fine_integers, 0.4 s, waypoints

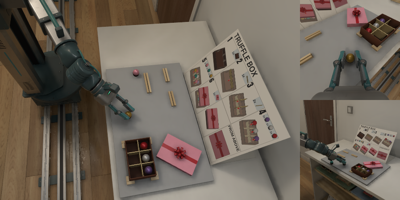R 440 -657 57, 65 -50 -57, -61 -79 0, 26. Camera 388 -1014 837, 17 45 -88, 98 -18 9
44040,-65657,5674,24071,-8209,12643,2641

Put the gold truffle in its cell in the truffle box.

43991,-70847,11489,23717,-8753,12445,2562
